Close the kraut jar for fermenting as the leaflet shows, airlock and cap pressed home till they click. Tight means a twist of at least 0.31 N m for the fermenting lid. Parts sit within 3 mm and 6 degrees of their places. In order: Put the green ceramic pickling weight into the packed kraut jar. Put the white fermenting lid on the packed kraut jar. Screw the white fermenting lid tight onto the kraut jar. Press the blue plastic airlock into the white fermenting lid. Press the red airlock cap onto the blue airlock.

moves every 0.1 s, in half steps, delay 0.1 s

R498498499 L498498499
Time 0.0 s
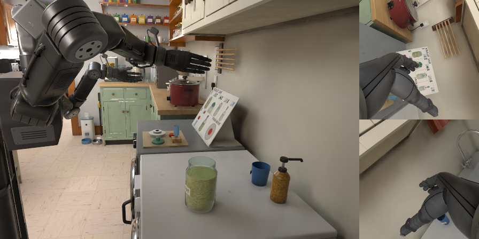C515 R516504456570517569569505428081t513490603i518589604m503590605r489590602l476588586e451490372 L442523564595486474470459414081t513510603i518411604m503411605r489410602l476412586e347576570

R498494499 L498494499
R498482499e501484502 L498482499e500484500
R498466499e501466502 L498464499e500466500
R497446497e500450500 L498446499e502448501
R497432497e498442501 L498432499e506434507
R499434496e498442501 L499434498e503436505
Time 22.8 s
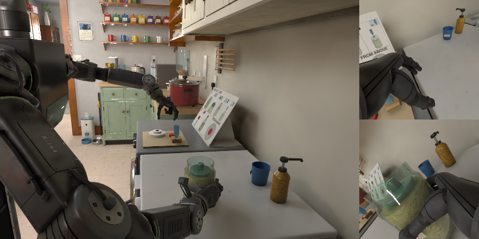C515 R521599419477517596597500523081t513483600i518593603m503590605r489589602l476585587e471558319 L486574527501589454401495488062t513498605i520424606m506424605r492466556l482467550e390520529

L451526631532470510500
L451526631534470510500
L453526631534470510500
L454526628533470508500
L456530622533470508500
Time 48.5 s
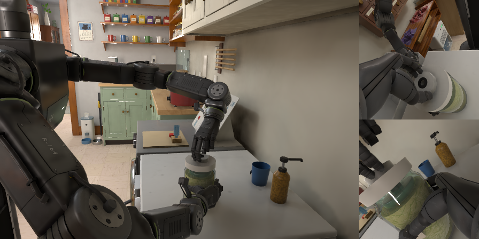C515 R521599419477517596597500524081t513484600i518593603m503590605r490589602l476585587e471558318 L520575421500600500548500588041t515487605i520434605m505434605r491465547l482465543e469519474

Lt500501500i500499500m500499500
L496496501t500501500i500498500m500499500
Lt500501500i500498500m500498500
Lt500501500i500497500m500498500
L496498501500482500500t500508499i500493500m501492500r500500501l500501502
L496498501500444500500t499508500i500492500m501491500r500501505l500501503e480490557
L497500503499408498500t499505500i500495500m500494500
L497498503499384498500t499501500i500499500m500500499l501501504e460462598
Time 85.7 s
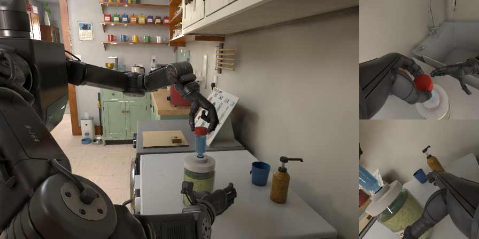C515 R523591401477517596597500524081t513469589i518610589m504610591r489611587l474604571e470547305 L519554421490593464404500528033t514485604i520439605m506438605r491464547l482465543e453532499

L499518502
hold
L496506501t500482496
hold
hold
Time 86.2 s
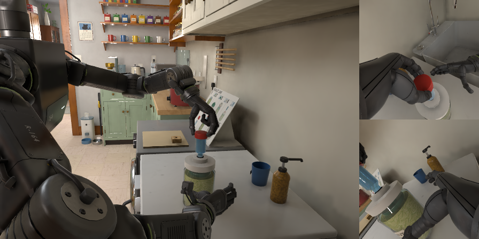C515 R523591401477517596597500524081t513469589i518610589m504610591r489611587l474604571e470547305 L519557422491593465404501528033t514485604i520439605m506438605r491464547l482465543e452533500

hold
L498506501t501480496
L498512501t501479495m499510497
L498516501
L498516501
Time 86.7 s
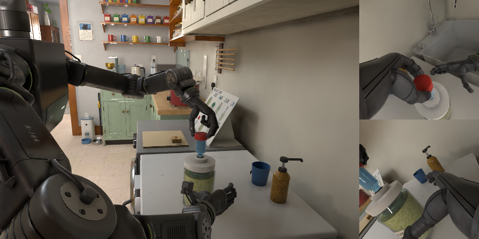C515 R523591401477517596597500524081t513469589i518610589m504610591r489611587l474604571e470547305 L519558422491593465404501528033t513485604i520439605m506439605r491464547l482465543e452534500

L496516501
L496520501
hold
hold
hold
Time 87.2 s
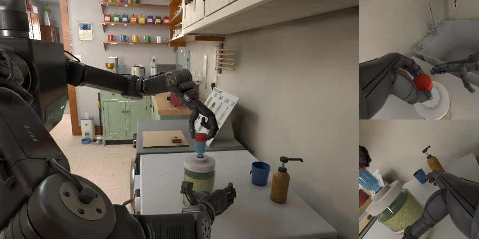C515 R523591401477517596597500524081t513469589i518610589m504610591r489611587l474604571e470547306 L519559421492593464404502528033t514484604i520439605m506439604r491464547l482465543e452535499

L496508501
L496502501
L496494501
L496490501
hold
L496492501
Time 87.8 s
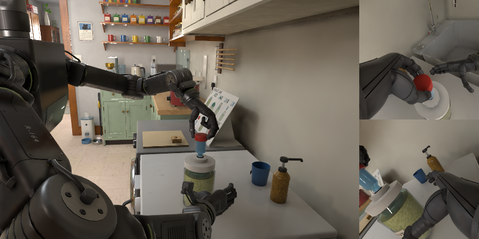C515 R523591401477517596597500524081t513469589i518610589m504610591r489611587l474604571e470547306 L519559421491593465404501528033t513485604i520439605m506439605r491464547l482465543e452535499

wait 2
L497496503t500484497i499508499m500507499
L497498503t500495499i500503499m500503499
Lt500501500i500499500m500499500
Lt500501500
Lt500502500i500498500m500498500
Lt500502500i500498500m500498500
Lt500505500i500494500m500494500r500501501l500501501
R498498499 L498496501t500510500i500489500m500489500r500500503l500500502
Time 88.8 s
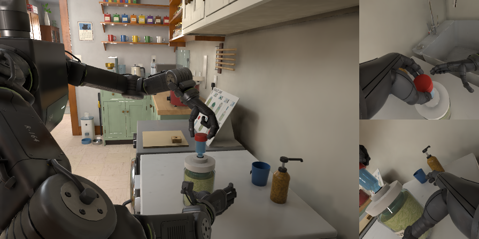C515 R523591401477517596597500524081t513469589i518610589m504610591r489611587l474604571e470547305 L519558422491593465404501528039t512487605i520436605m505436605r491464547l482465543e452534500

R501494487 L496474501i500490500r500501504l500501503
R504488476 L494450502498500501500l501502505
R506484467 L484438510492500502500r500502504
R507480463 L471440524485500504500i500499500r500501504l500501502
R506480461 L453456542473500507500r500501503l500500502e452498552
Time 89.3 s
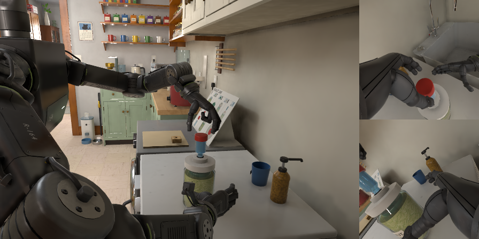C515 R524590398477517596597500524081t513469589i518610589m504610591r489611587l474604571e470545304 L519552422490593464404501528059t512497605i520425605m506425605r491465552l482467548e452532500

R507482465 L438470556463500510500
R504486476 L429480567458500513500r500500501
R501492487 L426484570456502514500
L424486570455502516500
L428486565456502514500
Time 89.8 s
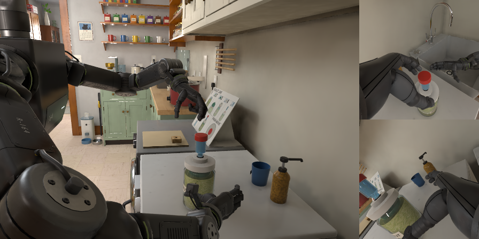C515 R525587392477517596597500524081t513469589i518610589m504610591r489611587l474604571e469541301 L508546432485581444404501528060t512497604i520425605m505425605r491466555l482467550e439534512

L447490548468500511500
hold
hold
hold
hold
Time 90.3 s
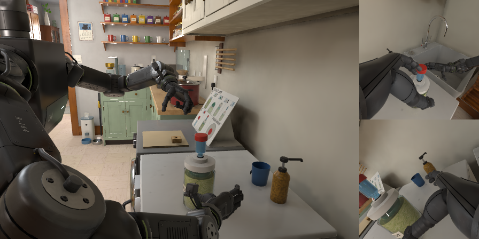C515 R525587392477517596597500524081t513469589i518610589m504610591r489611587l474604571e469541300 L498543440480567429404501528060t512497604i520425605m505425605r491466555l482467550e426536519

hold
hold
hold
R497498503 L496500499
hold
hold
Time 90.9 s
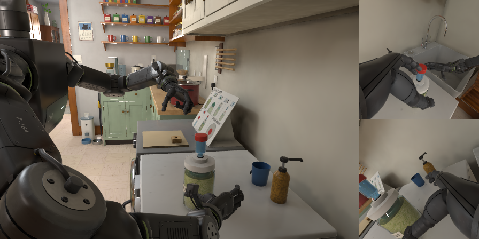C515 R525587392477517596597500524081t513469589i518610589m504610591r489611587l474604571e469541300 L498543440479567429404500528060t512497604i520425605m505425605r491466555l482467550e425536519

hold
hold
hold
hold
hold
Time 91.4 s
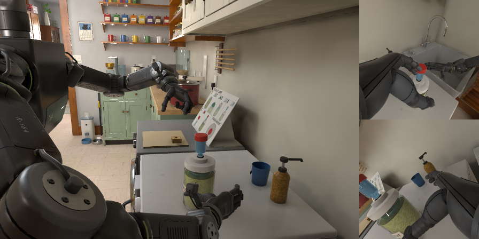C515 R525587392477517596597500524081t513469589i518610589m504610591r489611587l474604571e469541301 L498544440479567429404500528060t512497604i520425605m505425605r491466555l482467550e425536519

hold
hold
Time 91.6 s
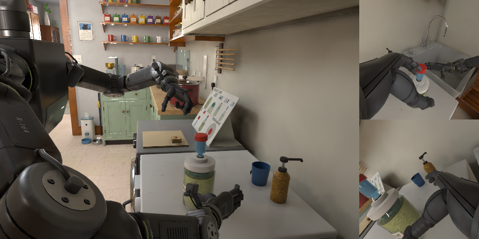C515 R525587392477517596597500524081t513469589i518610589m504610591r489611587l474604571e469541301 L498544440479567429404500528060t512497604i520425605m505425605r491466555l482467550e425536519

hold
hold
hold
hold
hold
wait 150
done
